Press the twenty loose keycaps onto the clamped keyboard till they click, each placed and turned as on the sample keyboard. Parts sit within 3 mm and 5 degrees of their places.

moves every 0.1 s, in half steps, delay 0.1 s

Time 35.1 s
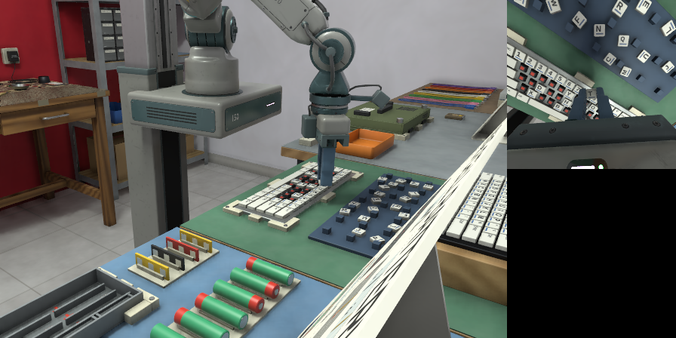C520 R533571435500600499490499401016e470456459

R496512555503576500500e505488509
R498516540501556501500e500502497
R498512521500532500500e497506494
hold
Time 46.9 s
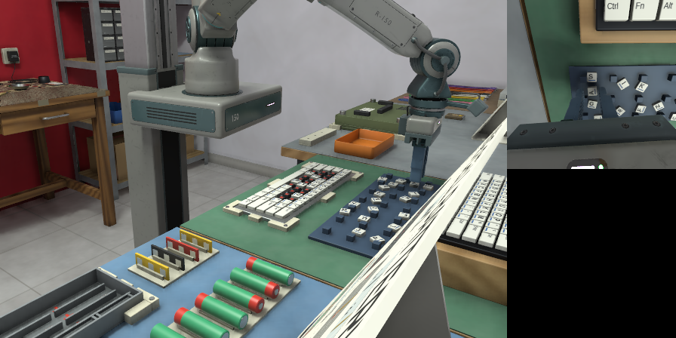C520 R583575448500600500449500414024e507474456

R500514497
R500512500
R499508501
R500504500501500499497
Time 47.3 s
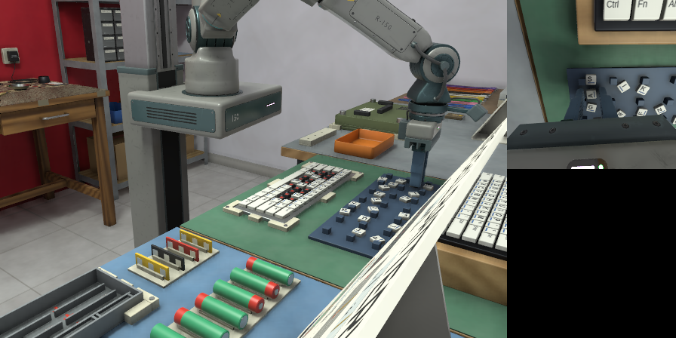C520 R583577447500600500449500414024e508475456

R500500500501500499496
R499500499500500500497
R500500500
R500500500500500500497
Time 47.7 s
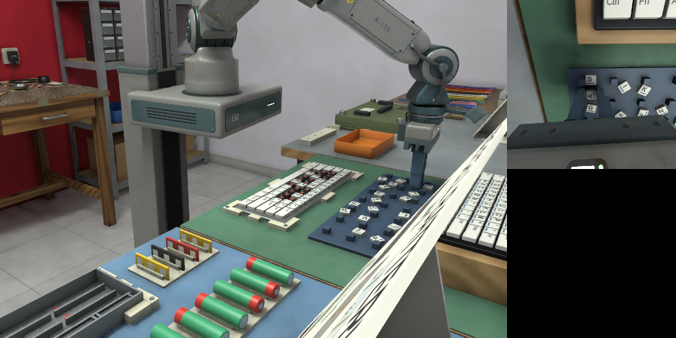C520 R583578447500600500449500414018e507475456

hold
R500500500500500500497
hold
R500498500
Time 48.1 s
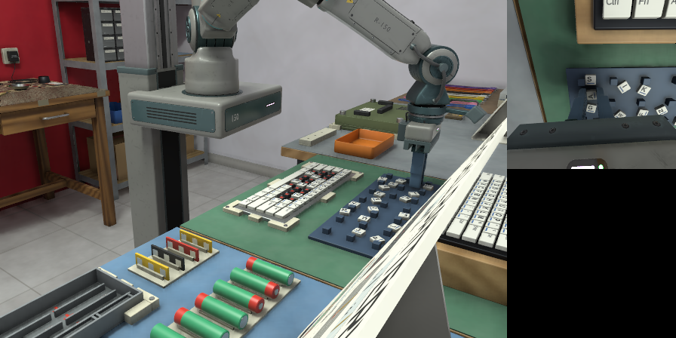C520 R583578447500600500449500414016e507475456

R500484500500500500508
R497470500500502500500
R484468506500518500500
R467474511500538500500
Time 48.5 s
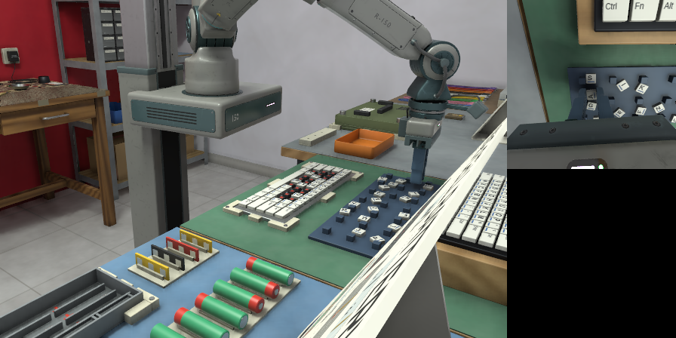C520 R583574447500600500447500415016e506472457

R447484519501562501500
R431490522501582501500e453456505
R422496525501590501500e451454509
R422496525500592500500e455450516
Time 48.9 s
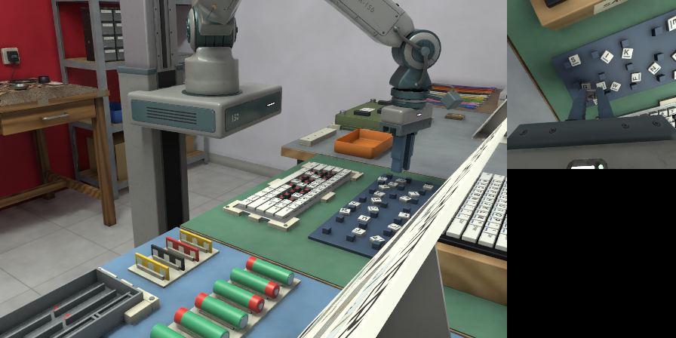C520 R569571452500600500410500456016e497462458

R424500526500592500500e453458513
R424502526501592501500e453462513
R422504525503592500500e453470511
R425508525503588500500e460468515
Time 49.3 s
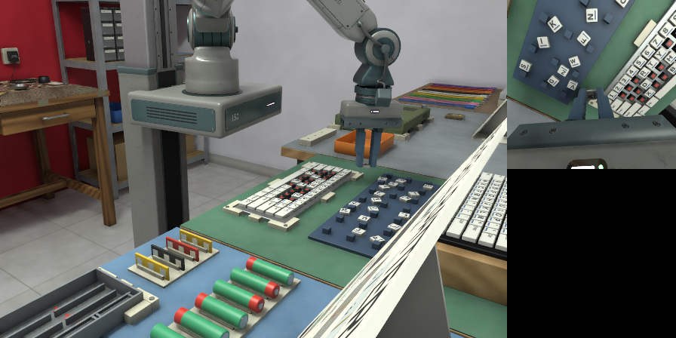C520 R555571457500600500401500513016e488454462

R438512521500574500500e466484507
R454518515501554501500e476496500
R477514507501530501500e489502497
R491506502
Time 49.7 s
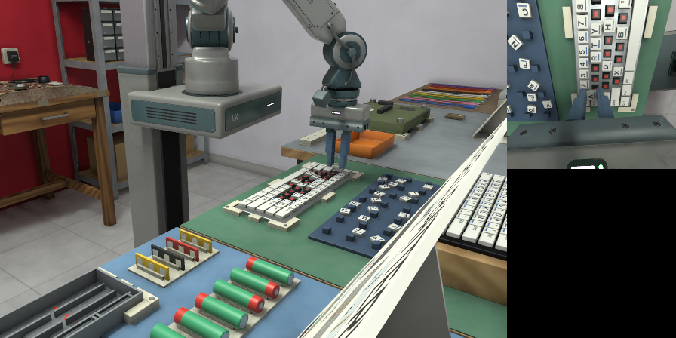C520 R543574461500600500418500557016e483452463

hold
R500500500
R501500499500500500490
R501504499
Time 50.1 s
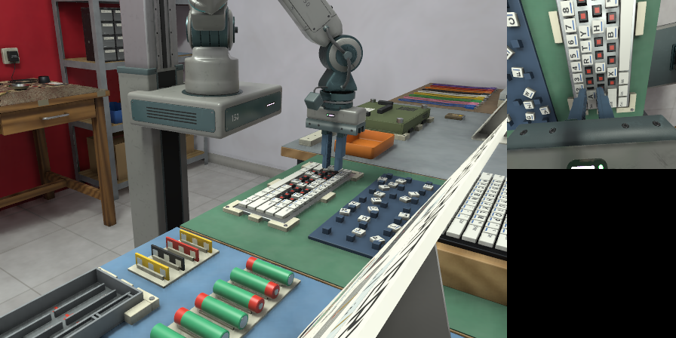C520 R543574461500600500419500558016e483452462

R501508499
R501510499
R501510499e496514490
Re493512490
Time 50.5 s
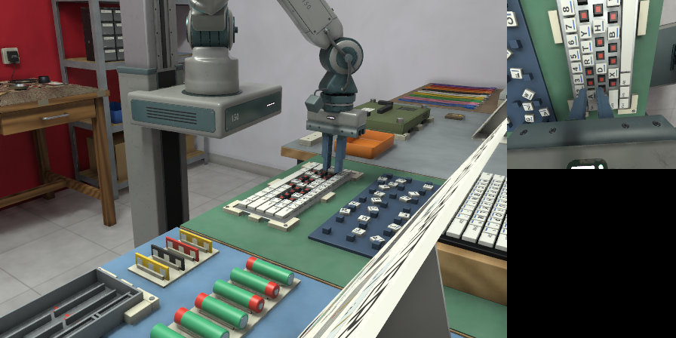C520 R543576460500600500419500558016e483453461

R500502500500500500510
R500500500500500500505
hold
hold
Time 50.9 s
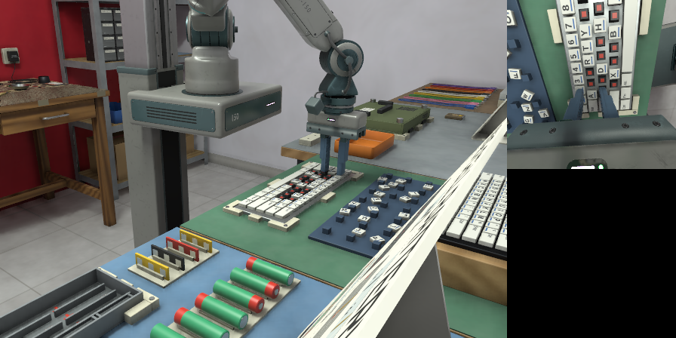C520 R543576460500600500419500558021e483454460

hold
R500494500
R500490500
R501492504
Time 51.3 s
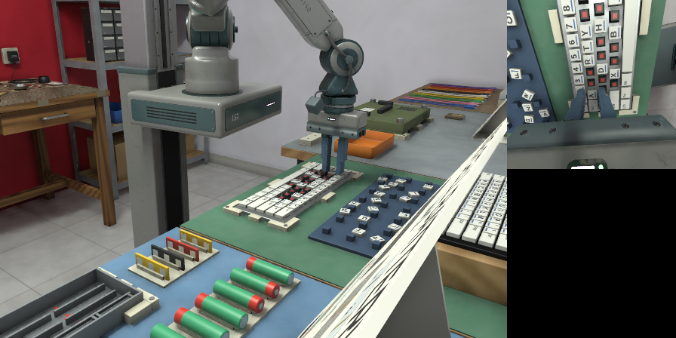C520 R543575460500600500419500558021e482454461

R504498507500500500479
hold
hold
hold
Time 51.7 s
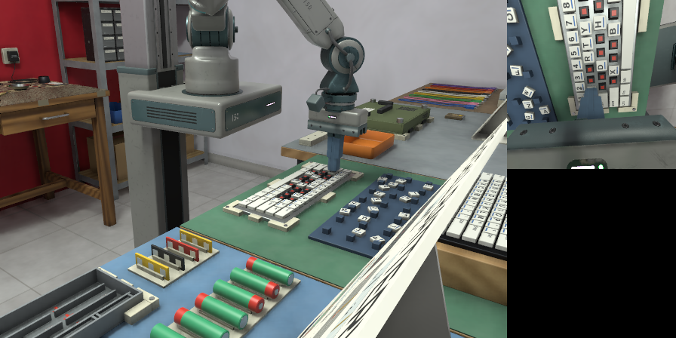C520 R544575461500600500419500558000e483453461

hold
R501506501
R501514501
R500518500
R500516500
